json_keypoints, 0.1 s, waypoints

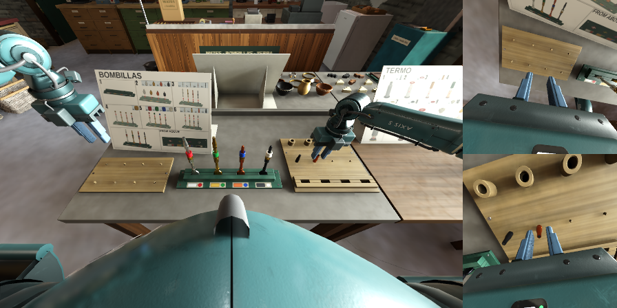R 476 -328 46, 0 0 -100, 0 -100 0, 26. L 421 377 190, 0 0 -100, 1 -100 0, 30. Base. Head 0 50. Camera 106 0 493, 64 0 -77, 0 -100 0
{"right": {"points": [476.1, -328.1, 166.5, 476.5, -305.5, 46.4, 476.4, -351.1, 46.5]}, "left": {"points": [420.7, 377.4, 309.7, 420.8, 352.3, 189.7, 420.5, 402.6, 189.7]}, "base": [0.0, 0.0, 0.000], "head": [0.001, 0.871]}

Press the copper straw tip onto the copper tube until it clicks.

{"right": {"points": [476.3, -327.6, 145.3, 476.3, -305.3, 25.2, 476.2, -350.9, 25.4]}, "left": {"points": [420.6, 377.4, 309.7, 421.1, 352.4, 189.7, 420.3, 402.6, 189.7]}, "base": [0.2, 0.2, 0.000], "head": [0.001, 0.867]}
